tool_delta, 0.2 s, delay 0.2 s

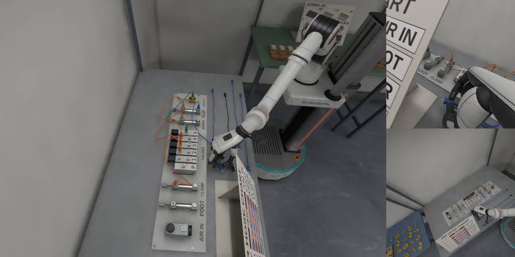R 182 861 411, -2 93 -35, -99 -7 -14, 0, tips 25 52 154, 26 80 156, 9 64 89, -14 61 80, -31 60 72. Base. Camera 903, 5 80 59, 100 -6 0

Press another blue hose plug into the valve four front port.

R473534455485468458500t502513494i502488494m500500500r500501500l501499500 B500500500
